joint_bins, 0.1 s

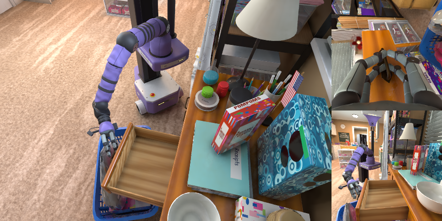R joints 53 68 -13 74 -61 -61 -139, 589 -553 636, 95 -16 -28, -28 5 -96, 0, tips 18 -5 146, 18 8 146, -18 7 145, -18 -7 145. Torso joints 283. Camera 1020 -515 1444, -51 29 -81, 50 86 -1

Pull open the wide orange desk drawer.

128 128 128 128 128 127 128 0 128 127 128 128 128 128 128 128 128 128 128 128 128
